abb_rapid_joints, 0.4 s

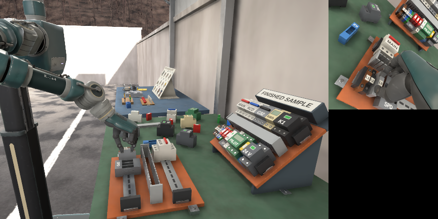R joints 56 83 -89 123 32 -39 59, 432 -281 73, 1 1 -100, 99 15 1, 10, tips 16 29 124, 16 62 125, 6 45 62, -10 43 56, -22 41 51. Torso joints 804. Base. Camera 516 -928 390, 7 96 -27, 100 -7 0
MoveAbsJ [56.3,82.8,-89.4,123.0,31.9,-39.3,59.4], vmax, fine, tool0;
g_MoveTo 9.7;
Set_thumb [15.9,28.9,124.4];
Set_index [15.9,62.3,125.2];
Set_middle [6.1,45.0,62.4];
Set_ring [-9.8,42.9,55.8];
Set_little [-21.6,41.4,50.8];
Set_torso [803.8];
Set_base [0.0,0.0,0.0];

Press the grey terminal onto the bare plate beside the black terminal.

MoveAbsJ [53.0,80.9,-90.3,120.9,26.6,-37.6,63.7], vmax, fine, tool0;
g_MoveTo 0.0;
Set_thumb [16.9,45.9,119.4];
Set_index [18.2,46.2,119.5];
Set_middle [6.1,45.0,62.3];
Set_ring [-9.9,43.1,55.6];
Set_little [-20.9,40.5,51.4];
Set_base [0.2,-0.2,0.0];
